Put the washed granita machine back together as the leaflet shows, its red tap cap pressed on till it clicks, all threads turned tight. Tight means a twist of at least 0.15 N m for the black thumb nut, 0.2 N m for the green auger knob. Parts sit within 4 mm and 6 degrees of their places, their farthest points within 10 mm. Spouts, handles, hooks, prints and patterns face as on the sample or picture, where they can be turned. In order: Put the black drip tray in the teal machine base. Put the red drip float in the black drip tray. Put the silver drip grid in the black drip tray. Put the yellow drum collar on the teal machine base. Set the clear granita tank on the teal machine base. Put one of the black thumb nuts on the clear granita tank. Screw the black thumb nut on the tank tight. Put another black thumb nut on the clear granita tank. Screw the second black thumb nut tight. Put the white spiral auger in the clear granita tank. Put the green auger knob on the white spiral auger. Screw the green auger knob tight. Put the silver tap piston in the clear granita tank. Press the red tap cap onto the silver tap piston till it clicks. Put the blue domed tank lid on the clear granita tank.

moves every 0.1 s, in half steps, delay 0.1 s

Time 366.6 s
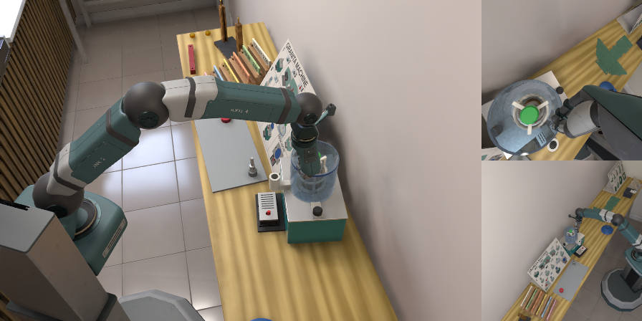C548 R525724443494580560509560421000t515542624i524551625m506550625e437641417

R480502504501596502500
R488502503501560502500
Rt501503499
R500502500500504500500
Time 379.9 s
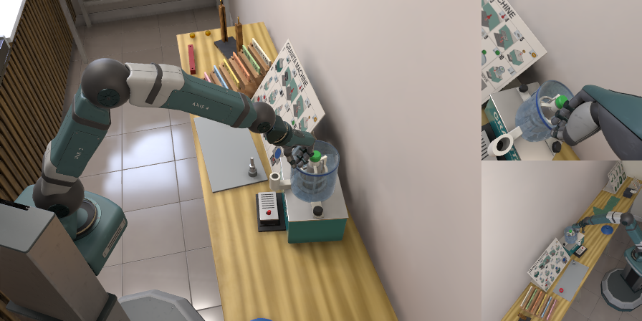C548 R524724446503600493594500534002t512531624i522547624m507547624e423629417

R495502504471458484500t502485500i501522501m500518500
R495502504471458484500t502509500i501502501m499501501
R497502503482472488500t501513500m499496500
Ri500494500m500496500
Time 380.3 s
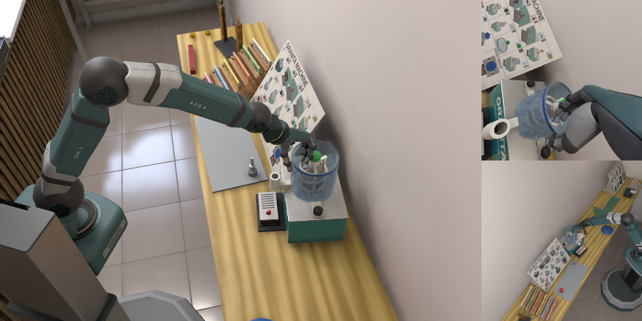C548 R524725446516596478582500558036t514517625i524568626m507567625e421628418

Rt500509500i499493500m500494500
R500500500i500493500m500495500
Rt500500499
Rt500499499i500492499m500494499
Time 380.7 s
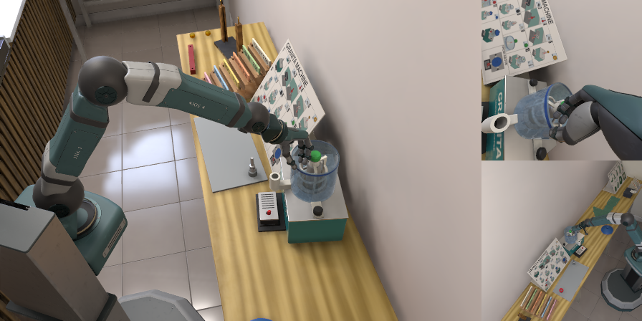C548 R524725447519595476579500562012t515530625i524557626m506558625e421628418

Rm500495500
Rm500495500
Rt500502500i500499500m500501500
R500500500501502502500t501512498i499495499m500497498
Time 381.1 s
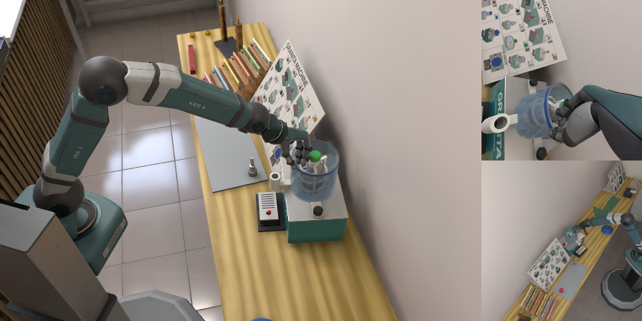C548 R524725447519595476579500562008t515529624i524551625m506552625e421628418

R502500499509512505500t502524492i497489495m499491494
R504500498515522511500t503529489i496487494m499488494
R506500498518528512500t503521492i498493496m499494497
R506502498520530511500t503514495i498495498m500497499
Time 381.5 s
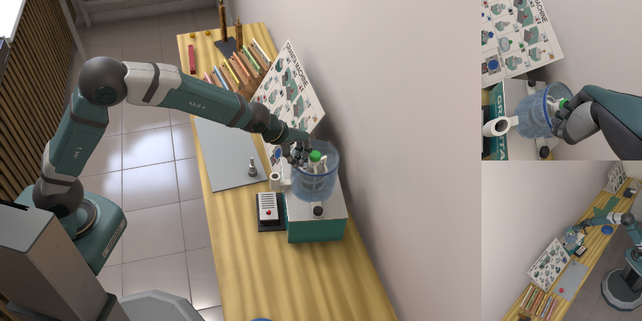C548 R524724446512597481585500553000t514539622i522545623m506546621e422628417

R504502498521530508500t503515495i498494498
R502504499519528509500t502503500i500501501m500503502
R503504501511518506500t504517494i499494497m499496498
R503504501505508502500t506529486i497488493m499490494
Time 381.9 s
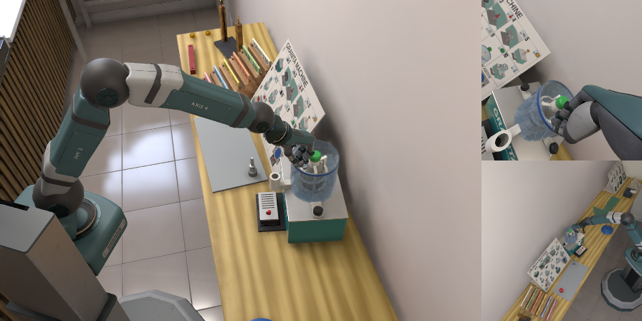C548 R524724446503600493594500535000t513539623i522546624m506548623e423629417

R501504502t506532483i496487492m499488492
Rm500489493
Rt506527486i497490495m500491495
Rt506520490i499495497m500495497
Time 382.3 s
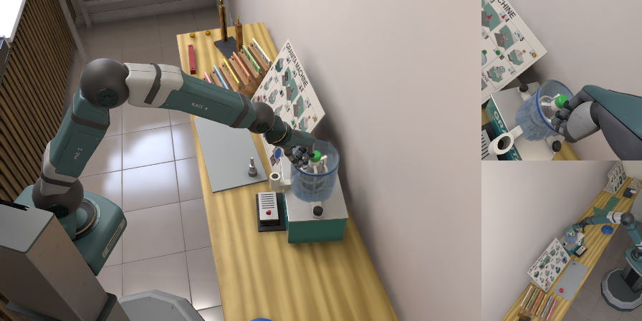C548 R524724446502600494594500534000t513541622i523544623m505546622e423628417

Rt505512495i500498499m500499500
Rt504504498i501502500m500503501
Rt503496500i501505502m500506503
Rt504511495i499498499m500498499
R501500502t506525488i496490495m500490494
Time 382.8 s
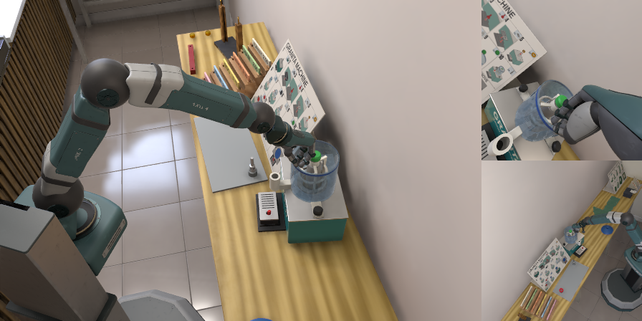C548 R524724446503600494594500534000t513538622i524548624m505550624e423628417

Rt507531484i495486493m499486491
R503500501
Rt507529485m500489493
hold
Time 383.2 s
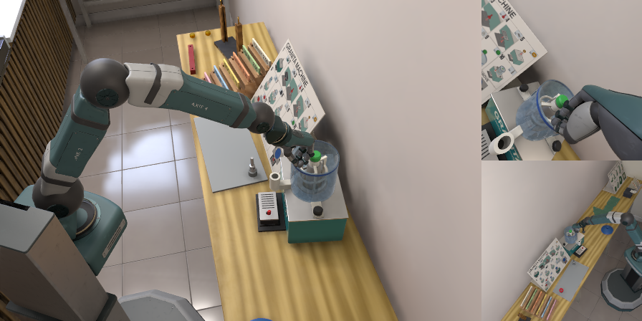C548 R524724446502600494594500534000t513541621i522545623m507547622e422628417

Rt506529485i497489494m498489493
R506502504
R509504507
R509504505500500500500
R509504505i497488494
hold
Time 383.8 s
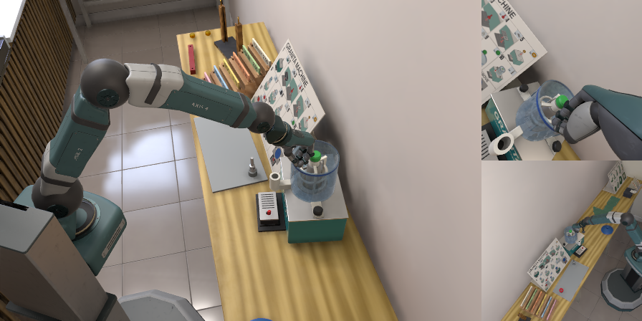C548 R524724446502600494594500534000t513540622i521544623m506547622e423629417

Ri497489494
Rt507528485i497491494m499490494
Rt505516492i500501499m499500498
R508502503t504494500i503517503m500516502
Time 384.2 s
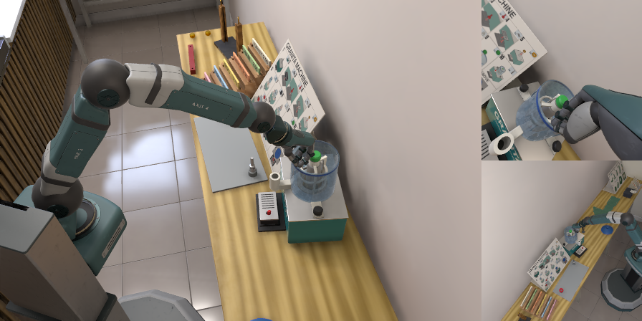C548 R524724446502600494594500534000t513540622i522543622m506547622e423629417

Rt503480502i504529504m500522503
R506502504499496498500t503477503i502527504m501525504
R498502505487480495500t503478502i501518501
R495502504477464488500t502484501i499507499
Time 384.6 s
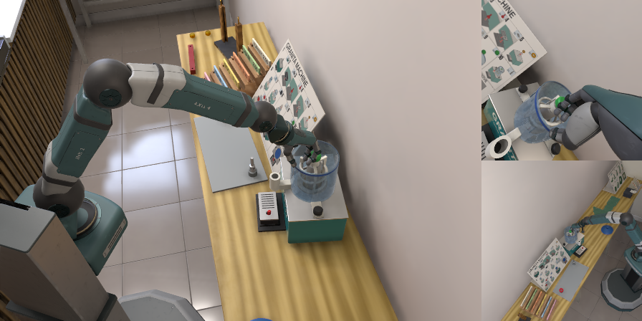C548 R525725447504599490592500539037t516520624i525572627m505570625e423629417

R496502506471456484500t500497500i499502499
R497504508473458483500t499510500i499493499m501496500
R498504510483474490500t499509500i499495500
R499506507i499495500m501497500
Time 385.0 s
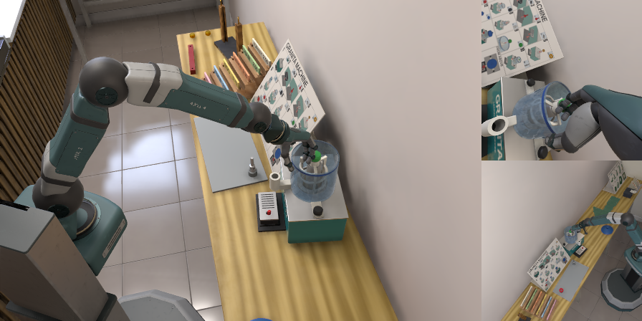C548 R525724446519595477580499560032t516521624i524569625m506566625e422628418

R500506504498496501500t500504500i499495500m501496500
R499504503i500495500m501497501
Rt499503500i500495500m500497501
Rt499504500i500495500m500496501
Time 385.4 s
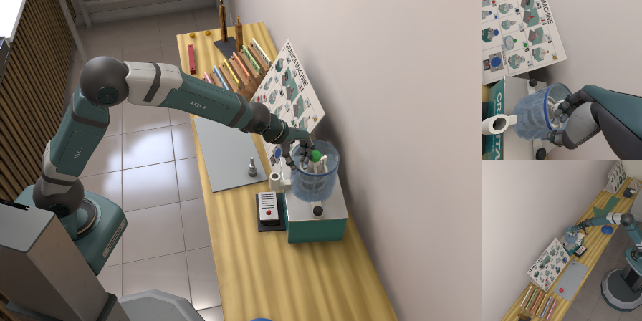C548 R525725447519595476579500562024t516525624i524565625m507562625e422628418

R500500500500500500500t500504500i500495500m500495500
Rt500504500i500495500m500495500
Rt500499500i500495500m500494500
R500500500503502501500i500495500m500495500
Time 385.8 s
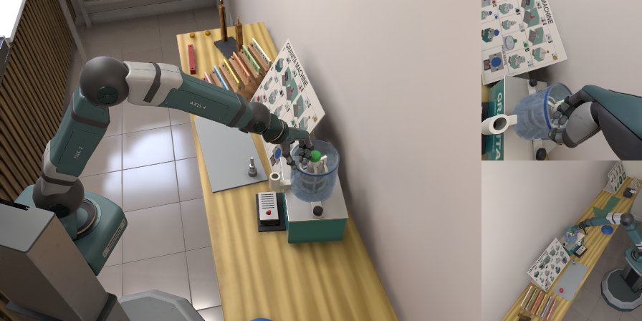C548 R525725447519595476579500562016t515527624i524559626m506557625e422628418

R502500499509514507500i500494500m500494500
R504498498515524511500i500494500
R503498497518528512500t500503500i500499500m500499500
R503498497520530511500t501514497i499495497m499495497
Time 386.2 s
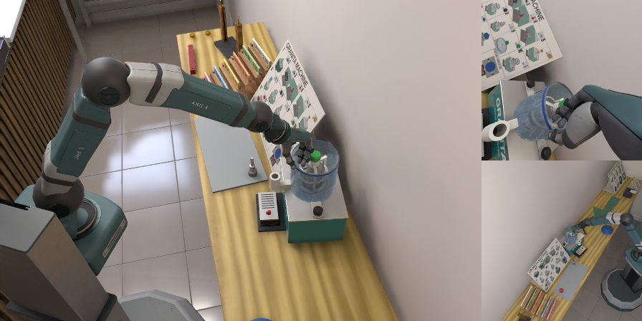C548 R525725447510598483586500550011t515526624i524553626m506551626e423629418

R503500497519530509500t503528492i497489495m499489494
R503500497518526507500t505538484i496483492m498483490
R504500500510516504500i497487494m498487492
Rt505529488i499493497m498491495
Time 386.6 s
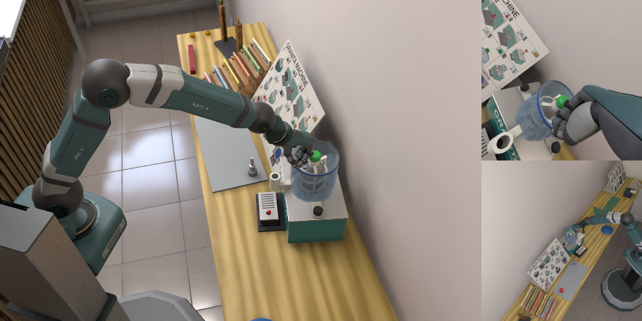C548 R524724446503600493594500535000t514537622i520544622m506544622e423629417

Rt505527488i500491496m499491495
Rt505528486i500490495
Rt505529486i497491496m498490494
Rt506529485i498489494m499490493
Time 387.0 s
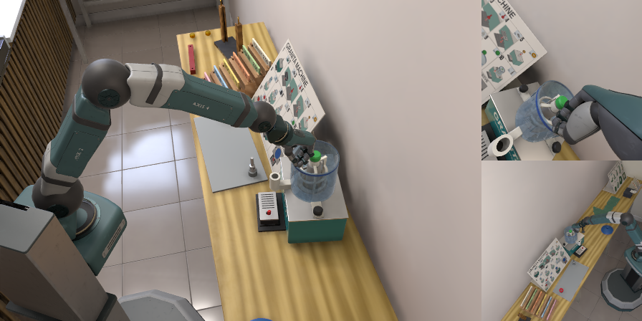C548 R524724447502600494594500534000t513537623i520544623m505543622e423629417

Rt506530485m499489493
Rt506531484
Rt505527487i498493496m499491494
R505504502t504515493i501503500m500503499
Rt503495499i503519503m500518503
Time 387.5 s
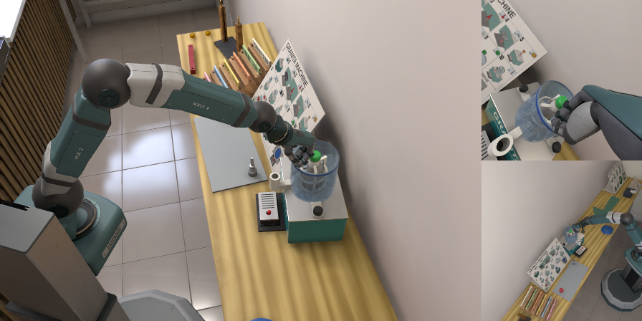C548 R524724446502600494594500534000t514537623i522544623m505543622e423629417

R503502503t502482501i504526504m500531505
R503502503498496496500t502480502i502522503m500524504
R499502503489482494500t501480502i500516501m500517501
R494502502477466488500
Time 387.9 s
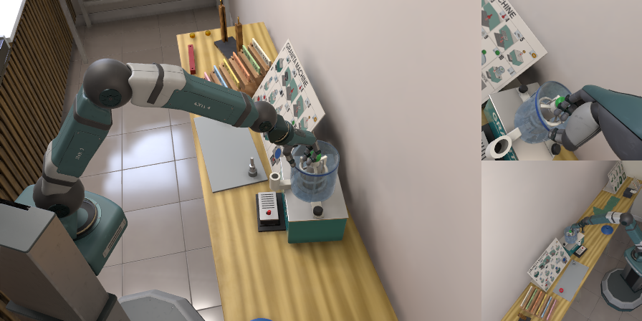C548 R525725447504599491592500538035t516520624i525569626m505570626e423629417

R496500506471456484500t500498501m501505500
R497502508471458484500t500509501i499493500m501497501
R497504508481472491500t499509501i499493500m502497501
R498508505i499493500m501496501
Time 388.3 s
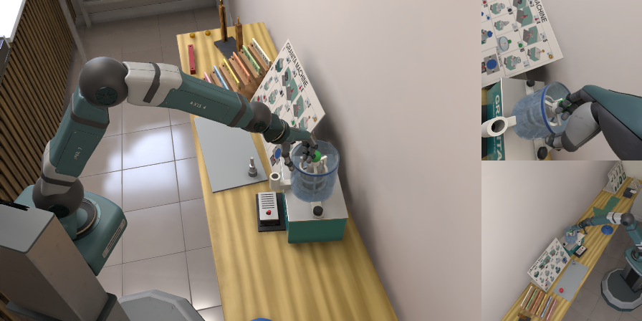C548 R525724446518596477580499560035t516520625i524570626m505569625e422628418

Rt499506500i500493500m501495500
Rt500506499i500493499m500495500
R501502502500500500500t500506499i500493499m500495500
Rt500506500i500493500m500495500
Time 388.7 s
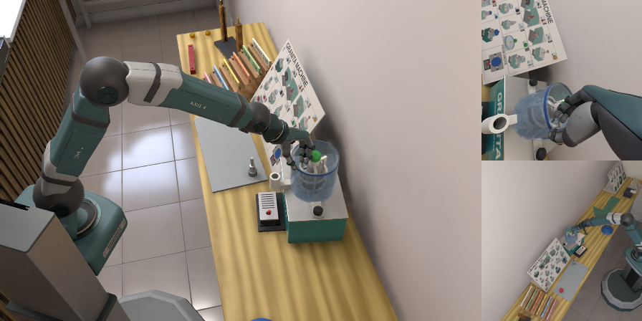C548 R525725447519595476579500562019t515527624i524560625m506561625e422628418

Rt500501500m500495500
Ri500495500m500495500
Rt500500499i500493499m500495500
R501500502503502501500m500495500
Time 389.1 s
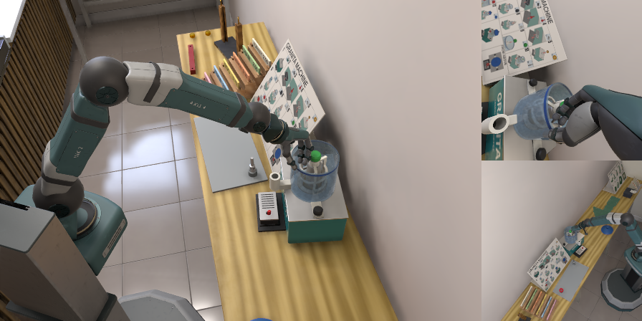C548 R525725447519595476579500562013t515527625i524554626m506555625e422628418

R502500499509512505500t500503500i500497500m500497500
R504500498515524511500t501513497i499497498m500497497
R503500497519530514500t503526492i497492496m499492495
R504498498520530511500t505537484i496486492m499487491
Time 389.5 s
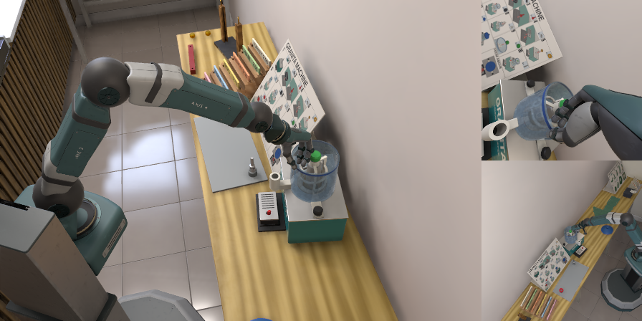C548 R524725446510598483587500550004t514530624i523548623m506550623e423629418

R504498500519530509500t506537483m499488493
R510498502518526507500t506532485i498492496m500493496
R507504501510516504500t506526488
R504504500504506500500t507527487
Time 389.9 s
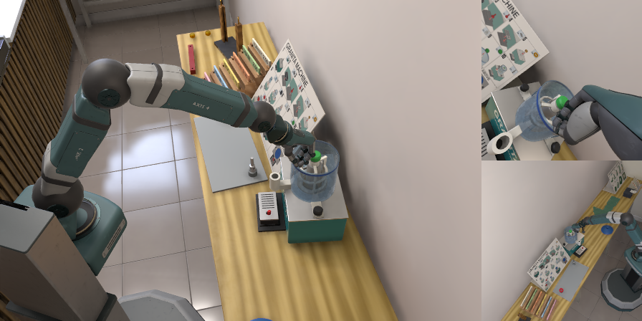C548 R524724446502600493594501535000t512538622i522542621m505545620e423629417

Rt507528486i497495498m500493496
hold
Rt507528485i497495497
Ri497492495
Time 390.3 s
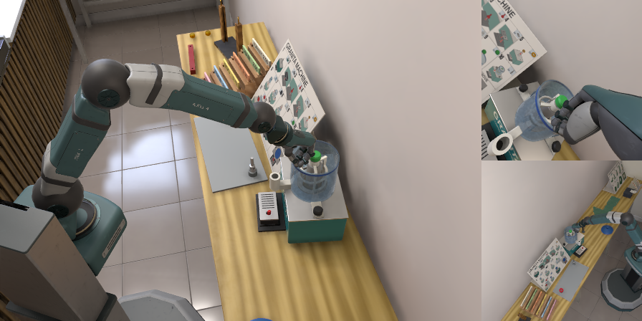C548 R524724446502600494594500534000t513539622i522543622m506545621e423629417

Rt506525487i498494496m498494496
Rt505518492i499498499m498498499
Rt505514494i500501500m498500500
Rt504505497i501508502m499507502
R504502505t503490501i503521504m500521505
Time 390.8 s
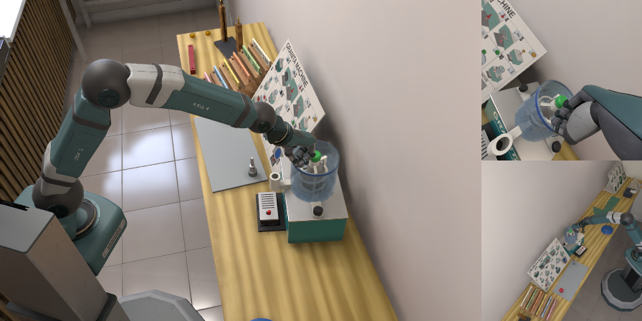C548 R524724446502600494594500534000t513538622i522545622m505547621e423629417

Rt503481502i504527504m500526505
R502502504497496499500t503480503i501521502m500523503
R497504503487480495500t502481502i500514500m500512500
R495502504477466488500t501490501i499506500
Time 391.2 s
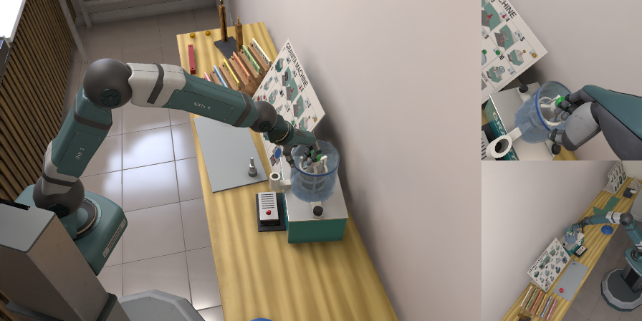C548 R525725447504599490592500539037t516519624i525571626m505571625e423629417

R496502506471456484500t500499500
R495502509471458484500t499509500i499495500m502497501
R498504510483472490500t499508500i499494500
R499506507t499506500i499493499m502497500
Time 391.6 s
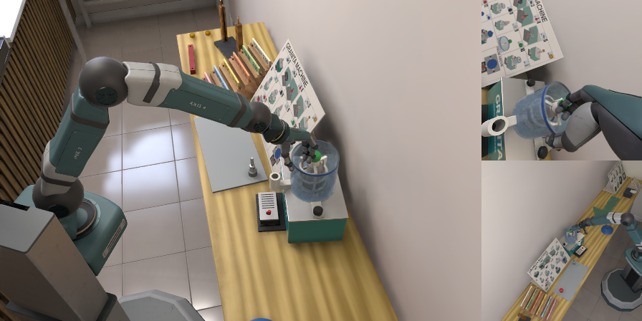C548 R525724446518596477580499560036t516520624i524572626m505569625e422628418

Rt500504500i500494500m501496500
Rt500504500i500494500m500496500
Rt500504500m500497501
Rt500504500i500494500m500496501
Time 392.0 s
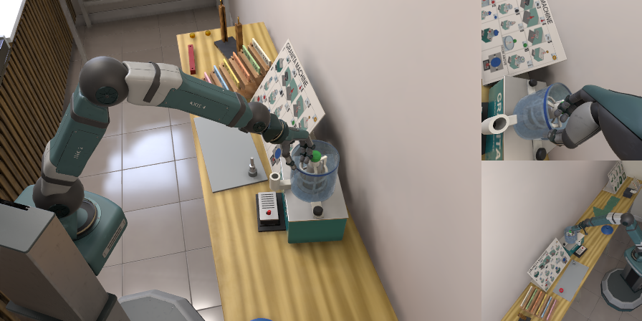C548 R525725447519595476579500561023t515526624i524564626m506563625e422628418

R500500500500500500500t500504500i500494500m500496500
Rt500499500i500494500m500495500
Rt500499500i500494500m500494500
R502500499501502502500i500494500m500495500
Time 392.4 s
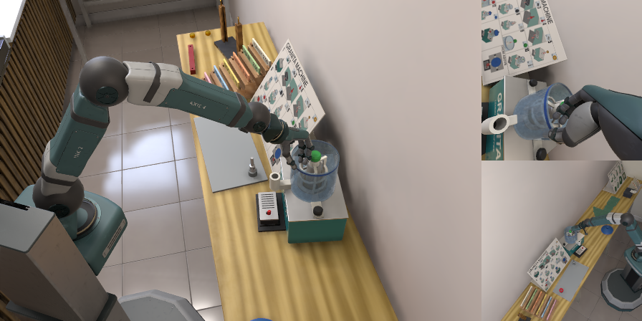C548 R525725447519595476579500561016t515526625i524557626m506558625e422628418

R502500499509512505500i500493500m500495500
R504500498515524511500t500502500i500496500
R504500498520528511500t501513497i498494497m500495497
R503498497520530511500t502527492i496489495m499490494
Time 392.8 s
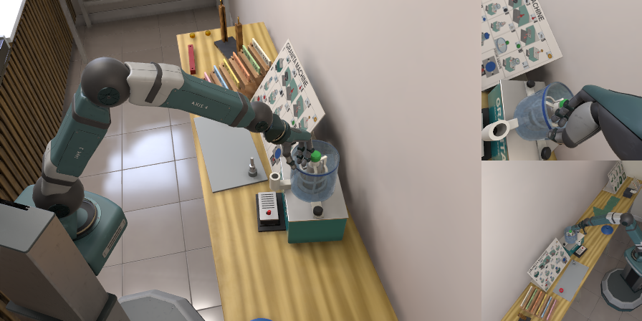C548 R525725447511598482585500552011t515526625i524551626m506553625e422628418

R503498497519530509500t504538484i495484492m498485491
R506498498518528507500t505537483i497487493m499487493
R508498503510516504500t506534484i497490495
R505504502t506528486
